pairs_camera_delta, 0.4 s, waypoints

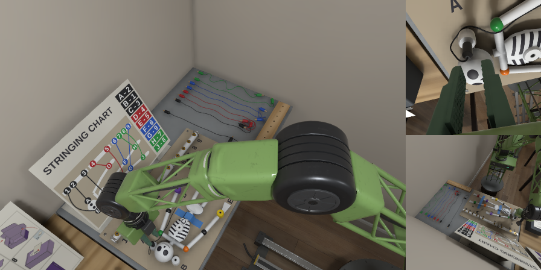R -153 320 878, 22 70 68, 56 -66 50, 21. Base. Camera 979, 0 -60 -80

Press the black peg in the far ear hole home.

position x=-2 y=+2 z=+4 rotation rx=+1.8 ry=-4.0 rz=-0.5 | base forward=+0 left=+0 turn_left=+0.0
